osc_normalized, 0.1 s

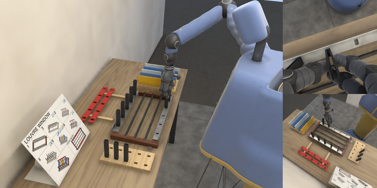R 605 -224 150, -4 7 -100, -3 100 7, 0, tips 0 -12 175, 15 15 178, -15 5 176. Base. Camera -242 1155 1213, 51 -66 -55, -78 -62 3

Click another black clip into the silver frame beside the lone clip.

[-0.001, -0.003, -0.028, 0.000, 0.000, 0.000, 1.00, 0.000, 0.000, 0.000, 0.000, 0.000, 0.000, 0.000, 0.000, 0.000, 0.000, 0.000, 0.000]
